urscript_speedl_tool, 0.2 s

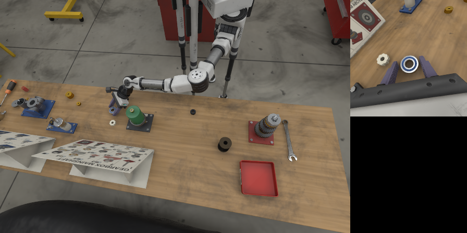R -463 899 477, -66 64 -39, -50 1 87, 56. Base. Camera 1715, -9 90 42, 99 10 0

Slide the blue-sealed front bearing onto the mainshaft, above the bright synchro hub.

speedl(in_tool([0.000, 0.000, 0.000, 0.00, 0.00, 0.00]), a=5)
rq_move(208)
set_base([0.000, 0.000, 0.00])
